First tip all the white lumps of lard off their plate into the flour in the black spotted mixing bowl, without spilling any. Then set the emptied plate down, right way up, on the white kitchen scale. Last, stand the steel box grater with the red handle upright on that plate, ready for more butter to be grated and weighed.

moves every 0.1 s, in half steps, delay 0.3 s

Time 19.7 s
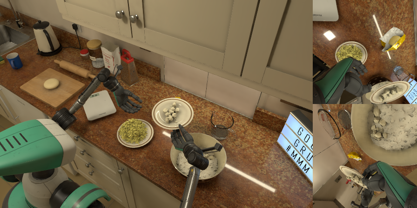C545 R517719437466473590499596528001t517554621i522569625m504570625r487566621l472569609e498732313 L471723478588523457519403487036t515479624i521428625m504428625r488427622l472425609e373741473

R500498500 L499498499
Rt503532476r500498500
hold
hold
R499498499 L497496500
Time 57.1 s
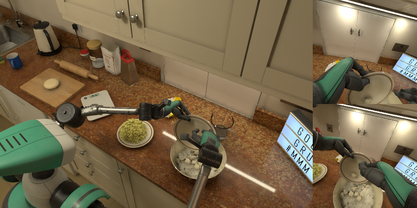C545 R532714408471589536555485582015t551583584i522613621m504611625r487614619l466617592e500731317 L528711442574565482471507404000t515462624i521450626m508449625r488451621l473452608e402698438

R446556542494496503500 Lm500508495
R463548542494496503500t499500500 Lm501506497
R482540542 Lm502505498r500502499
R495536530497498503500 Lm501507497
R500538514497498503500t499500500
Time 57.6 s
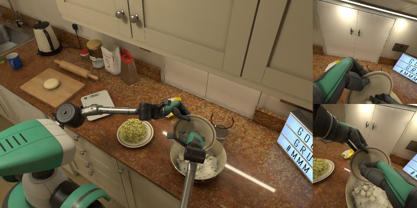C545 R520728417468590530552490585015t552582584i522613621m504611625r487614619l466617592e498732314 L528711442574565482471507404000t515462624i521449626m503450624r488452620l473452608e402698438

R500540497496498501500
R499540484496498501500t500500501
R499540476494498503500
R499540473494496503500
R499540470493498504500r499497501
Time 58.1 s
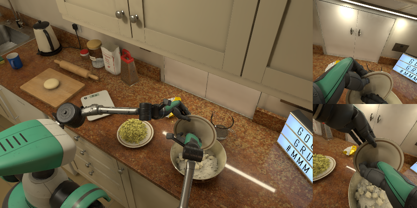C545 R519738421466590526550494586015t550582584i522613621m504611625r487615619l466617592e499736317 L528711443574565483471507404000t515461624i521449626m503449625r487451621l473452608e402698438

R499540467491498506500t501500500m494493502r499497501
R495528460m490485504r496492503
R491508453r494486505 Lt506462478m502510494
R498478455493504504500t500500499m491483505r492482506
R512454466494506503500r491482506
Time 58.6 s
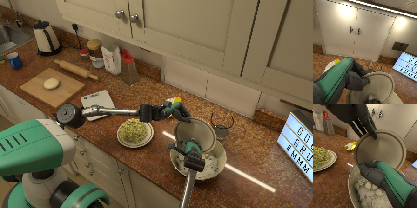C545 R519744415465590524547495588019t551582585i522613621m509620621r490620616l466617592e495726307 L528713441573566482471506405000t514462624i521449626m503449625r487451621l473452608e402699437

R523442481496504504500m496487503r492484505
R531438489496504504500m497490502r492488504e522522526
R537430492500506503500r495495502e514492523
R540416492503506500500r502508499e500444520
R535414496503504497500r506512497e493426521
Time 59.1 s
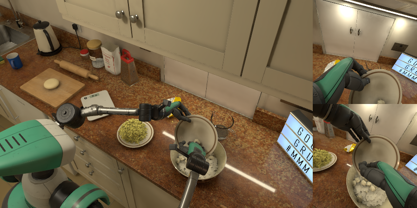C545 R521734408465590525548494588011t551582584i522613621m499604626r483606622l466617592e490715302 L528711442574565482471506405000t517461624i521447626m506450625r488454619l473452608e402698437

R525432500503502497500t499500500r506509497e500454523 Lr501504498
R517458500e504484516
R510480499r502502498e504498507
Rr502501499e500502500
Rt500500501
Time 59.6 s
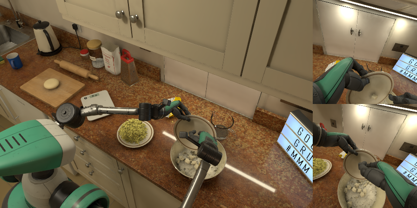C545 R530715408467590528550492586010t551582584i522613621m498602627r485612620l466617592e492706307 L528711442574565482471507404000t515461624i521449626m507449624r488452620l473452608e402698438

hold
hold
hold
Rt501500500
hold
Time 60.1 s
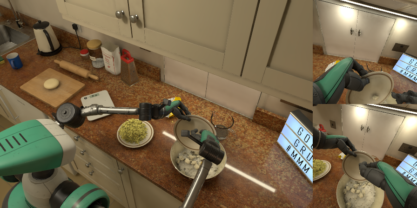C545 R531714408467590528551492586010t550582585i522613621m498602627r485614619l466617592e492705308 L528711443574565483471507404000t515461624i521449626m507449624r488452620l473452608e402698438

Rt501500499
hold
hold
hold
Lt504462479r501505498
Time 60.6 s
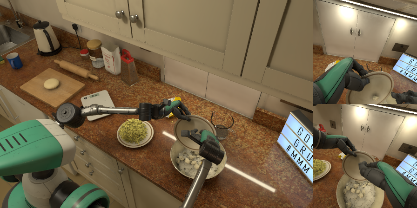C545 R531714408467590528551492586010t551583584i522613621m498602627r485614619l466617592e492705308 L528711442574565482471507404000t515461624i521449626m507449624r488452620l473452608e402698438

hold
hold
Rt499500500
hold
hold
Rt499500500
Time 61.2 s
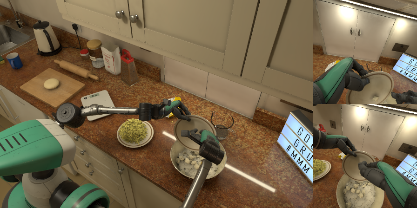C545 R531714408467590528551492586010t552582584i522613621m498602627r485614619l466617592e492705308 L528711443574565482471507404000t515461624i521449626m507449624r488452620l473452608e402698438

hold
Rt500500501 Lr501506497
hold
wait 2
Rt501500500
hold
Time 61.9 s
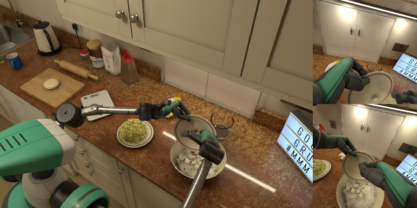C545 R531714408467590528551492586010t551582585i522613621m498602627r485614619l466617592e492705308 L528711443574565482471507404000t515462624i521449626m507449624r488452620l473452608e402698438

hold
Rt500500499
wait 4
Li498522489m498509496r502507497
hold
Rt499500500
Li498523488m501507496r501505497
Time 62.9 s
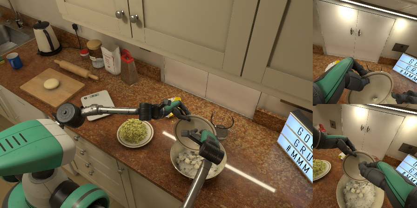C545 R531714408467590528551492586010t551582584i522613621m498602627r485614619l466617592e492705308 L528711443574565482471507404000t515462624i521449626m507449624r488452620l473452608e402698438

hold
hold
Rt500500501
hold
hold
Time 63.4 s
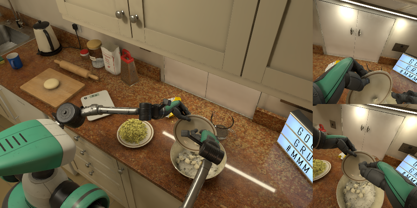C545 R531714408467590528551492586010t550583584i522613621m498602627r485614619l466617592e492705308 L528711443574565482471507404000t515462624i521448626m505450624r489454620l473452608e402698438

hold
Rt501500500
Rt501500499
hold
Lt503462478m500507497r500504497
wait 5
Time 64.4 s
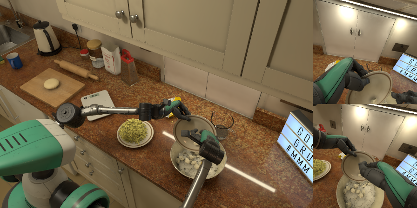C545 R531714408467590528551492586010t551582584i522613621m498602627r485614619l466617592e492705308 L528711443574565482471507404000t515461624i521448626m505450624r488453619l473452608e402698438

hold
Rt499500500
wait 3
Rt500500501 Lt502462479r501504498
hold
R497508506
R494520511499498501500e507508507
R493540521496494501500e514520514
R491558531493492501500t501500499e521530522
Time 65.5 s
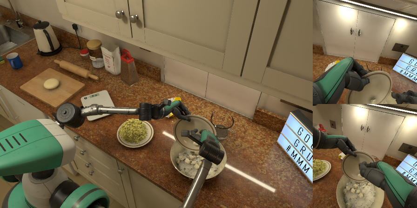C545 R531714408467590528551492586010t551582585i522613621m498602627r485614619l466617592e492705308 L528711443574565482471507404000t515461624i521448626m505450624r488453619l473452608e402698438

R494560540493492501500e522524529
R498550538496496501500e518516527
R500542528497498503500e514518520
R500540511497498503500e511524511
R499540496496498501500e508528503
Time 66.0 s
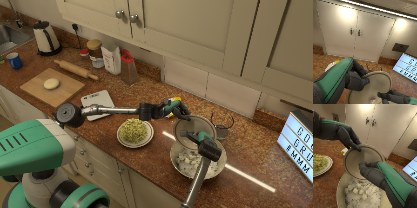C545 R529726415464591521546497589010t551583584i522613621m498602627r485614619l466617592e496710313 L528711443574565483471507404000t515461624i521448626m505450624r488453619l473452608e402698438

R496542484494498503500e504534493
R492538480494498503500l498501499e502534487
R489538477494498503500t499500500e499532482
R486536474496496501500l499501499e496528482
R486534474496496501500l501500500e495524480
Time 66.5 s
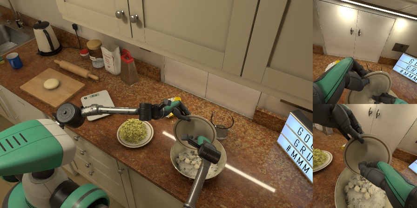C545 R529737416462591517544502590010t552582584i522613621m498602627r485614619l466617592e498716315 L528711443573566483471507404000t515462624i521449626m505450625r488453619l473452608e402698438

R485522470496498501500
R484504466
R486474469t500500501
R498446477503500500500
R509424492504502499500
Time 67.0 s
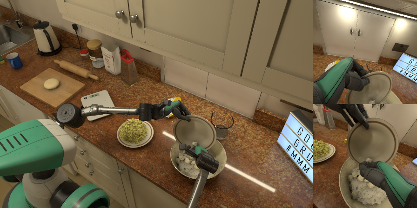C545 R526745409460591513542506590010t551583584i522613621m498602627r485614619l465618591e496723310 L528711442573566482471507405000t514462624i521449626m505450625r488453619l473452608e402698438

R520410506504502499500
R525404515504502499500
R527402516506502497500t501500499e518460544
R522418512
R514442509503502497500
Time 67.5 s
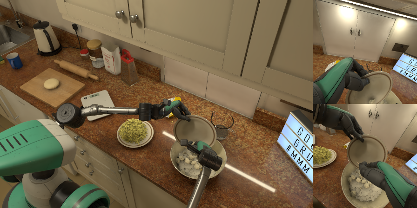C545 R528728406461591516543503590010t551582585i522613621m498602627r485614619l465618591e496721310 L528711442574565482471507404000t514462624i521449626m505450625r488453619l473452608e402698438

R507464504
hold
hold
R500500500
hold
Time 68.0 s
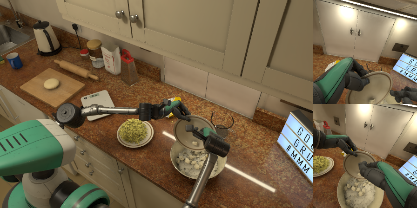C545 R532713409463591519545499589010t552583584i522613621m498602627r485614619l465618591e499713318 L528711442574565482471507404000t514462624i521449626m505450625r488453619l473452608e402698438

Rt499500500
hold
hold
Rt499500499
Rt499500500
Rt500500501
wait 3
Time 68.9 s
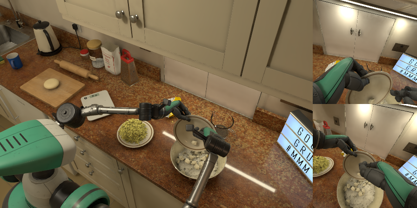C545 R533713409463591519545499589010t551582585i522613621m498602627r485614619l465618591e499713318 L528711443574565482471507404000t514462624i521449626m505450625r488453619l473452608e402698438

Rt501500500
hold
hold
Rt500500499
hold
Lt502462478r501504498
hold
hold
hold
hold
Rt499500500
hold
hold
hold
Rt500500501
hold
hold
hold
Rt501500500
hold
Rt501500499
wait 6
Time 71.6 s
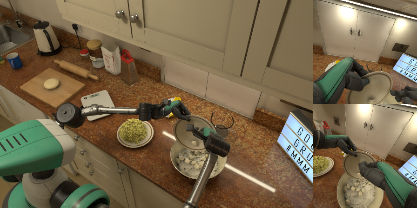C545 R533713409463591519545499589010t552582584i522613621m498602627r485614619l465618591e499713318 L528711443574565482471507404000t514462624i521449626m505450625r488452619l473452608e402698438

Rt499500500
hold
hold
hold
hold
Rt500500501
hold
hold
hold
hold
Rt500500499
hold
hold
Rt501500500
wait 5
R489514505503502500500t499500500
R479532512507504499500
R467552521510506496500t499500499
R460564528511508495500t499500500
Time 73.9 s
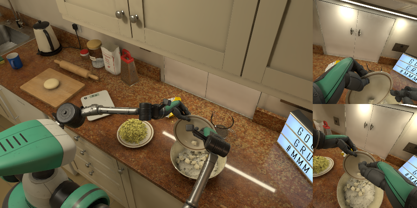C545 R533713409463591519545499589010t552582584i522613621m498602627r485614619l465618591e499713318 L528711442574565482471507404000t514462624i521449626m505450625r488452619l473452608e402698438

R463566533510506496500t500500501
R474558534507504496500
R490544532
R498536530
R501532518499500501500t500500499
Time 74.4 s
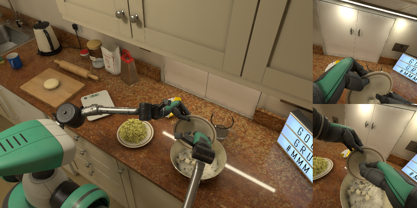C545 R525726415467590528549491587010t550582584i522613621m498602627r485614619l465618591e497721311 L528711442574565482471507404000t514462624i521449626m505450625r488452619l473452608e402698438

R500532506
R497532494499498501500t501500499
R496534487
R495534483499500501500
R493534479496500501500
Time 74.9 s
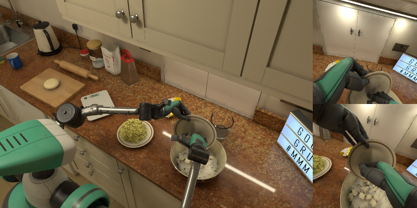C545 R524736421468590529549490586010t551583584i522613621m498602627r485614619l465618591e497722311 L528711443574566483471507404000t514462624i521449626m505449625r488452620l473452608e402698438

R490532479496498501500m498499500
R490530479497498503500
R492530480
R493526479499498501500
R493514473497498500500t499500500
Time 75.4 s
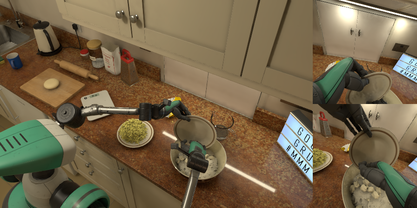C545 R522745417467590527549492587009t552583584i522613621m498601627r486614619l465618591e495725307 L528711443573566483471507404000t514462624i521449625m505449625r488451620l473452608e402698438

R492498466
R495480460
R498470458
R501468463501500501500t500500501
R503474472
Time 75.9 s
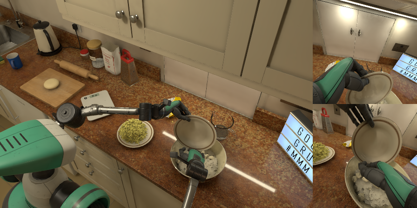C545 R521750410466590525548493588009t551583584i522613621m498601627r485614619l465618591e492730302 L528711442574565483471507405000t514462624i521449625m505449625r488451620l473452608e402698438

R502484484500500500500
hold
hold
hold
hold
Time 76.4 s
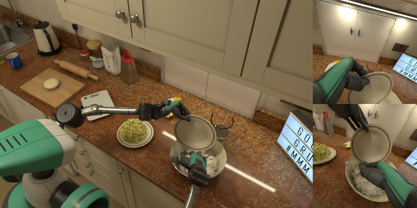C545 R521744402466590526548493587009t551583585i522613621m498601627r485614619l465618591e489732298 L528711442574565482471507404000t514462624i521449625m505449625r488451620l473452608e402698438

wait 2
R499498501
hold
Rt501500499
hold
Rt504488511i499484504m504489499r502478503l503489509
R501488496501502499500t495455535i499481504m504494499r502483503l506482513 L497490500499500499500
R503474492501502496500t465422540i499490503m503502499r502494501l506485511 L496482501496498499500
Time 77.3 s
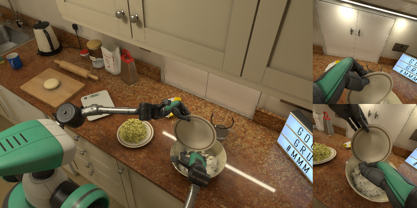C545 R521743402466590526548493587009t551583584i522613621m498601627r485614619l465618591e489732299 L528711443574565482471507404000t514462624i521449625m505449625r488451620l473452608e402698438

R504454485502504493500t462434527m503506499r501502500 L491470506493494496500
R506436477504506490500t472455506l502497502 L486462508489490494500
R515420469506510483500t489479498 L471456522482484490500
R525416462506514477500t496489498e496496493 L457460536475478488500
R535422458509520472500t496496499 L438472551469472485500
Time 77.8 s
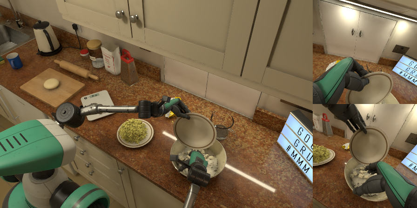C545 R522737400470591528550490586075t523509627i521599626m503598625r488600622l471599605e489732298 L527707443575564482474504404000t514462624i521449625m505449625r488451620l473452608e402697437

R542434460512522466500 L424488560465470481500t504462479i498522489m500509496
R549448461513524462500 L414506567462468481500
R556462465512524461500 L407516568462468481500
R558474468512524461500 L403520566462468481500m501510495e417504572
R557480473512524461500 L401524565461468482500e414508564
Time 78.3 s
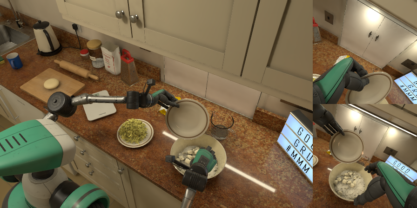C545 R532718391497592539558470576089t515495625i521599626m504599625r488600622l472600605e487733296 L513700455586549486495481402000t514462624i521449626m504449625r488452620l473452608e391692449

R553484477512522463500 L399526562461468482500e413514557
R546490481510520470500 L399530556463470482500e420540558
R530494488507514479500e489510491 L409528547468474484500e444596563
R516494493504508487500e492502491 L422524537473478487500e472638555
R510498496502504493500 L427524537475478488500e494650537
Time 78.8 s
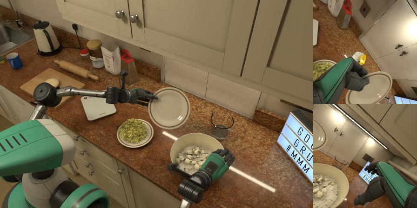C545 R548711384536582545557443559089t515495625i521599626m504599625r488600622l472600605e483739293 L488705472595531499516449416000t514462624i521449626m504449625r488452620l473452608e369694467

R506496497501502496500 L417522544472476485500e488650520
L402530551469474485500e480652505
L390532556470476487500e465630498
L389530558472480488500e448598495
L389532558475484491500e431572495
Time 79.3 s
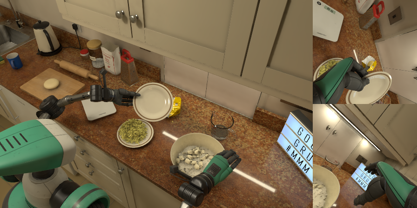C545 R553710382546577545555436554089t515495625i521599626m504599625r488600622l472600605e481741291 L466711484597522514525427436000t514462624i521449626m504449625r488452620l473452608e360725479

L390530556479486493500e415550493
L390530553482488495500e405538491
L390532553482490495500e403532486
L390538553482490495500
L392542552482490495500
